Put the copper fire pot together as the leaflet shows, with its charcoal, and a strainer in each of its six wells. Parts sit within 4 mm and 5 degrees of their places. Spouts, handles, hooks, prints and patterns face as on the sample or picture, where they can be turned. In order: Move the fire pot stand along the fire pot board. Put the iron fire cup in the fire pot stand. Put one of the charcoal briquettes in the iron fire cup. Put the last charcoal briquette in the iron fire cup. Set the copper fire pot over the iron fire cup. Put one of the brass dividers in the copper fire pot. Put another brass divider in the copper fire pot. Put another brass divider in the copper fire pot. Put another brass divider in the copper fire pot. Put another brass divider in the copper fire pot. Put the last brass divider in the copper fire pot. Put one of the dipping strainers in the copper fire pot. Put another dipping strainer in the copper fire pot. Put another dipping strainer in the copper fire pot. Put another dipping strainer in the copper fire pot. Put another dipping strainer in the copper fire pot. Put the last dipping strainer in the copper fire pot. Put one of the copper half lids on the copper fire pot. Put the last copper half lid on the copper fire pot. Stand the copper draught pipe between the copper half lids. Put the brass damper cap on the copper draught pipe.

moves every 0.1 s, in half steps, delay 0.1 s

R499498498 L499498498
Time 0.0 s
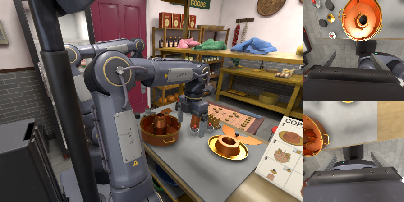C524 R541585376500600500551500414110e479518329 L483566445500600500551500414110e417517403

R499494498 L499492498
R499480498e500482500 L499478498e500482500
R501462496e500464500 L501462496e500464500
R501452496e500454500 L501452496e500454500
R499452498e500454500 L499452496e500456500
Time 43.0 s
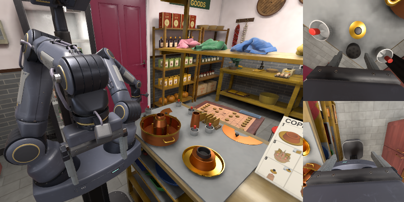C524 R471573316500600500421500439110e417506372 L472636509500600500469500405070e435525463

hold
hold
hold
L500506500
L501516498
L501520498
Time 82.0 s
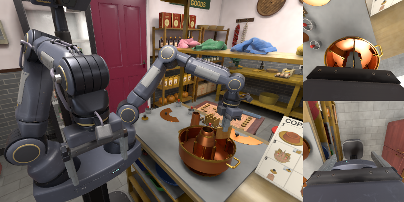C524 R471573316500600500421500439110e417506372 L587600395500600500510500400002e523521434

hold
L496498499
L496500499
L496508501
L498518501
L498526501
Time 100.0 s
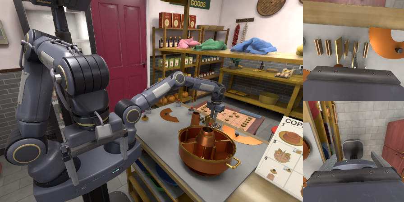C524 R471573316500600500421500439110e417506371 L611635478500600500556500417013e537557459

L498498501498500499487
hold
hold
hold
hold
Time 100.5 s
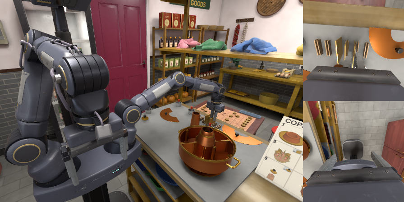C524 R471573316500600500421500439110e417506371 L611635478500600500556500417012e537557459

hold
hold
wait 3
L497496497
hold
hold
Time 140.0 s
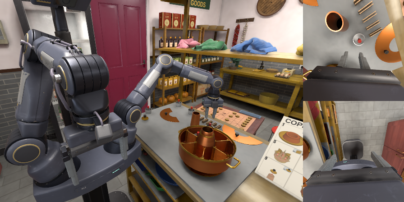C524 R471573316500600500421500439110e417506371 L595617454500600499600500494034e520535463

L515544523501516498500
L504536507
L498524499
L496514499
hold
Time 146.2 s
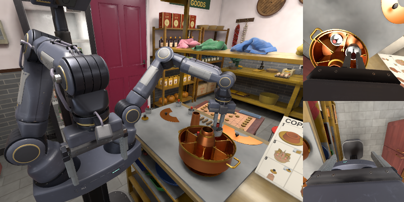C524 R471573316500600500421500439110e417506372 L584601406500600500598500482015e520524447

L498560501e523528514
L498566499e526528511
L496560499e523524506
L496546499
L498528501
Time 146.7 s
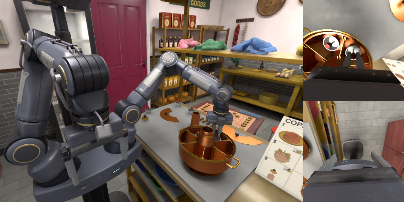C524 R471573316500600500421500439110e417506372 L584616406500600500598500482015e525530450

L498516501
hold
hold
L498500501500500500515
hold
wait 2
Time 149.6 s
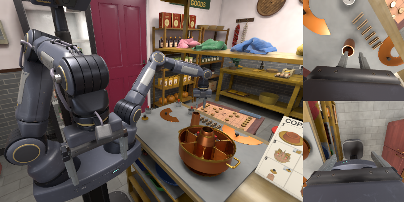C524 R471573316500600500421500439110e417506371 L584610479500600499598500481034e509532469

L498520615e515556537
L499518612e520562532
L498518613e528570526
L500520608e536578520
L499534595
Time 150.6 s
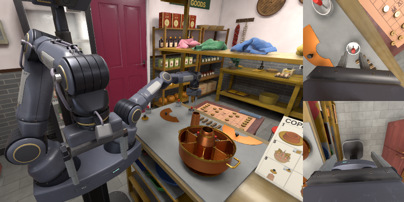C524 R471573316500600500421500439110e417506371 L585626524500600499598500481034e520563480

hold
hold
L498498499
hold
L498502499
L499514498
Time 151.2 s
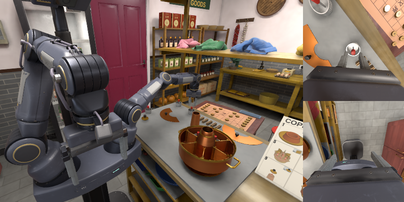C524 R471573316500600500421500439110e417506371 L585628524500600500598500481034e520563480

L498526499
L496530499
L496528499
hold
L498504499
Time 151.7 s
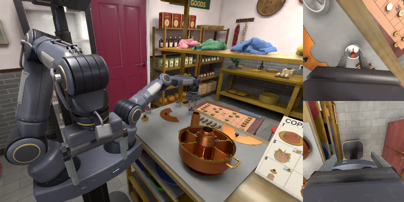C524 R471573316500600500421500439110e417506371 L585635524500600500598500481034e520566481

hold
L499498498500500500473
hold
hold
L496498499
hold
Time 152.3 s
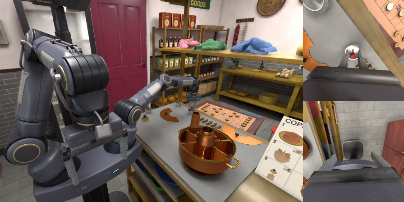C524 R471573316500600500421500439110e417506371 L585635524500600500598500481020e520566481

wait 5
L499498498
hold
hold
hold
Le508496492
Le514490487
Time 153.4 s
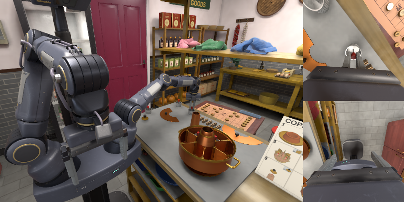C524 R471573316500600500421500439110e417506371 L585635524500600500598500482015e520566481

Le517486482
Le517488482
Le517490482
Le517492482
Le519494482
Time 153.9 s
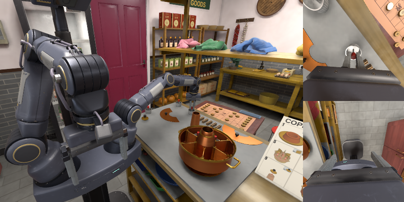C524 R471573316500600500421500439110e417506371 L585635524500600500598500482015e523562477

Le519496482
Le520498480
Le519500482
Le519502482
Le519504482
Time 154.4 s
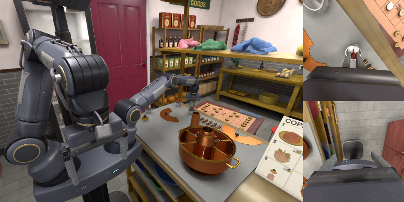C524 R471573316500600500421500439110e417506371 L585635524500600500598500481015e528560472

Le519506482
Le519506482
L496494499
L495478495e508490488
L489458487
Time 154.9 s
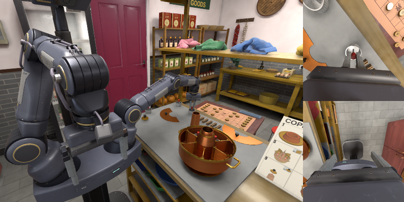C524 R471573316500600500421500439110e417506371 L585635524500600500598500481015e532560468

L475440460
L459434437
L448436418
L447446413
L446452409
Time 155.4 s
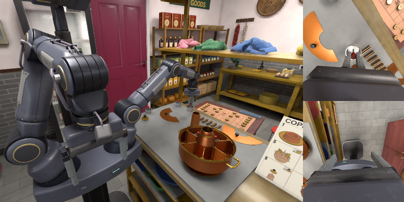C524 R471573316500600500421500439110e417506371 L577621510501600500598499482015e528538457

L446454409
L446452407
L449450404
L451450404
L455450407
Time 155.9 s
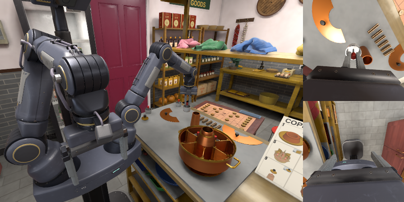C524 R471573316500600500421500439110e417506372 L564608486501600500598499481015e513516441

L457448408
L461446407
L464444403
L468444404
L472444403
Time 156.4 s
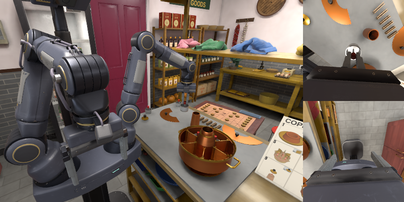C524 R471573316500600500421500439110e417506372 L554595462501600500598499482015e491504432

L475444400
L479446401
L483450400
L489452394e468498496
L495458395
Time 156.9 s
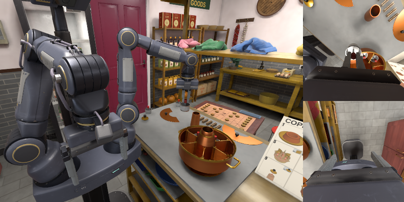C524 R471573316500600500421500439110e417506372 L549582437500600500598500482015e475501430

L502462391
L509468391
L515476390
L523486392
L531496392
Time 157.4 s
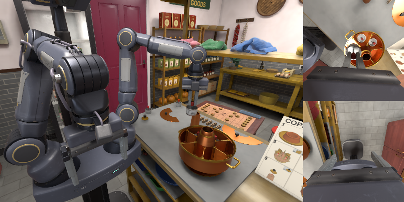C524 R471573316500600500421500439110e417506372 L551574408500600500598500482015e476502431

L536506396
L540518399
L545530402
L546546413
L541560426
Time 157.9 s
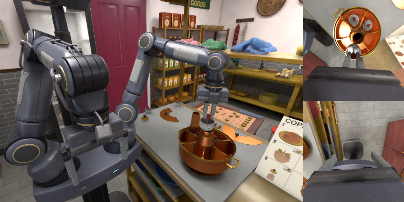C524 R471573316500600500421500439110e417506372 L561577384500600500598500482015e500507432

L530574450
L518576470
L507562489e534522497
L499542498
L498524501
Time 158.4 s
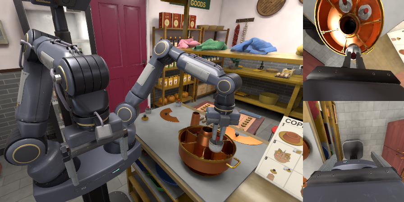C524 R471573316500600500421500439110e417506372 L569595372500600500598500482015e517515427

L498512501
hold
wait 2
L496498501
hold
L496506501
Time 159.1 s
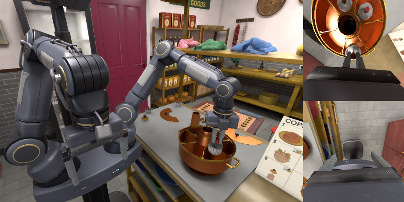C524 R471573316500600500421500439110e417506372 L569599372500600500598500482015e518516428

L498516501
L497532503
L498544501
L498558501
L498566501
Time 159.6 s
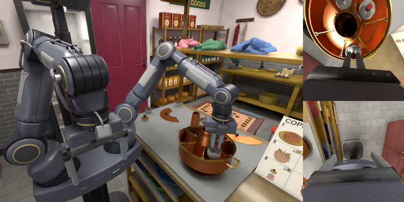C524 R471573316500600500421500439110e417506372 L569607373500600500598500482015e520517427

L498564501
L496552499
L496532499
L496518501
L498508501
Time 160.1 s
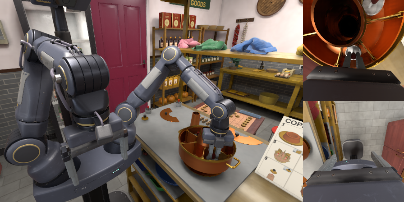C524 R471573316500600500421500439110e417506372 L569620373500600500598500481015e526521425

hold
hold
L498500499500500500515
hold
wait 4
L498498501
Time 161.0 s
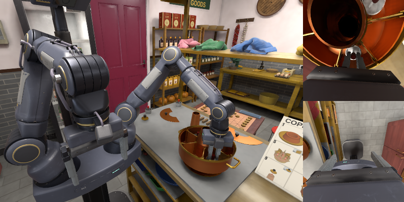C524 R471573316500600500421500439110e417506372 L569621373500600500598500481024e526522425

hold
hold
hold
L498478499
L498456501e487490509
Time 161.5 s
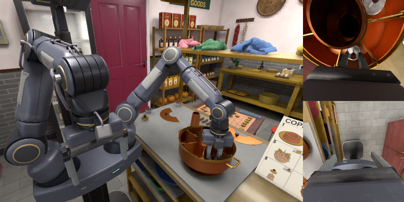C524 R471573316500600500421500439110e417506372 L569621373500600500598500481030e526522425

L496424501
L492402506500500500504
L479396523500502500500
L462406548502506501500
L445432572502508501500
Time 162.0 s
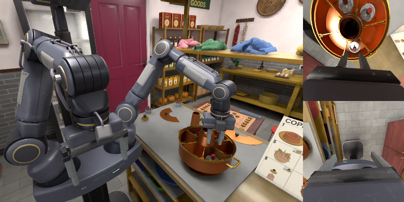C524 R471573315500600500421500439110e417506372 L566600376500600500598500481034e517515428

L436454584500508500500
L433472594500508500500
L433482596500508500500
L432492598502508501500
L431498595501508502500
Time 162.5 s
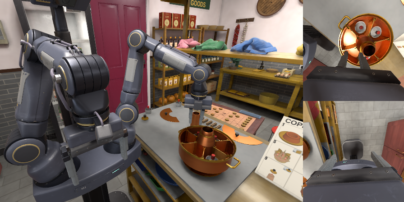C524 R471573316500600500421500439110e417506372 L551590398501600500596499473034e488504432

L430504597501508502500e402490478
L430508597500508500500e409494476
L431514595500508500500
L428516597500508500500
L430522591502508501500
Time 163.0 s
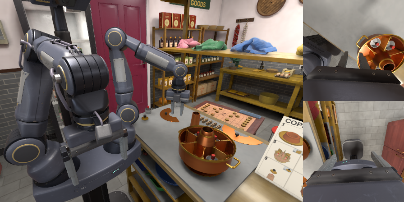C524 R471573316500600500421500439110e417506372 L533593423501600499594499467034e463501427

L428524590502508501500
L426528590502508501500
L427530588502508501500
L423532587502510501500
L421532584501510502500
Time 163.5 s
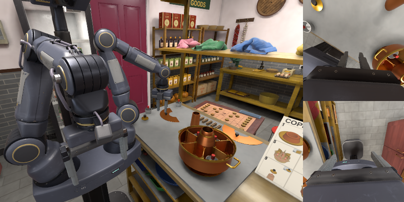C524 R471573316500600500421500439110e417506372 L517599443501600499592499461034e451503424

L419530580501508502500
L414530580502508501500
L411528577504508501500
L408526573504508501500
L407524568501508502500
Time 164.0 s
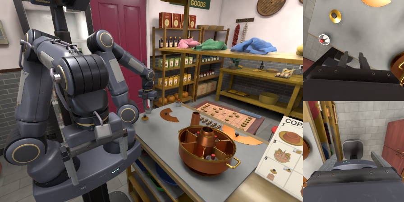C524 R471573316500600500421500439110e417506372 L493608465501600499588499453034e446504423

L403524567501508502500
L400528562501510502500
L400534556504510501500e464520527
L413548545504508501500e463522538
L431558533503506503500e473522547
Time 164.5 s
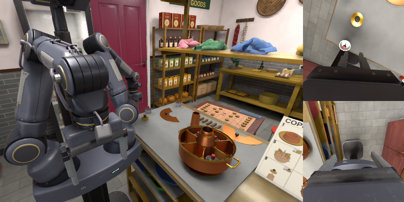C524 R471573316500600500421500439110e417506372 L472615479501600499585498447034e439507428

L459556520e491516547
L485546510501502502500e503512542
L498530506
L499516502
hold
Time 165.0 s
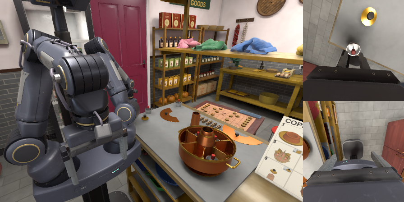C524 R471573316500600500421500439110e417506372 L462628484501600500583499445034e435511438

hold
hold
L500500500
L500502500
L498514499
L499526498
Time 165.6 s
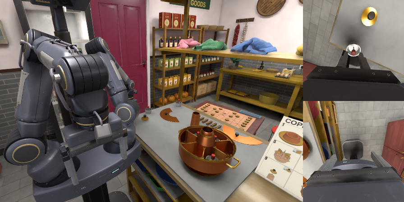C524 R471573316500600500421500439110e417506372 L462629484500600500583500445034e436512439

L501532498
L501528498
L500516500
hold
L498500499
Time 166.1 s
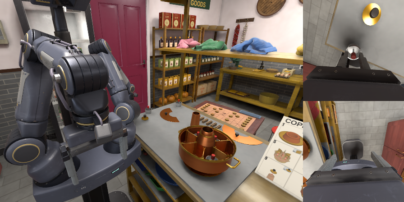C524 R471573316500600500421500439110e417506372 L463635484500600500583500445034e437513445

L498500499500500500473
hold
hold
hold
hold
hold
